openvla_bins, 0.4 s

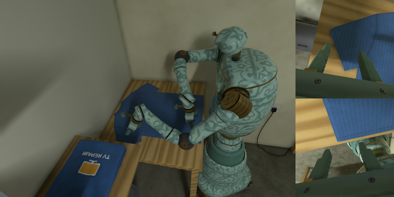R 282 159 1153, 29 76 58, 26 -65 71, 55. L -120 199 1175, -41 60 69, 25 -65 72, 55. Base. Camera 1042, -12 -76 -64

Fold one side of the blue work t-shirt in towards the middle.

131 149 146 128 128 128 127 131 148 146 128 128 128 127 128 128 128
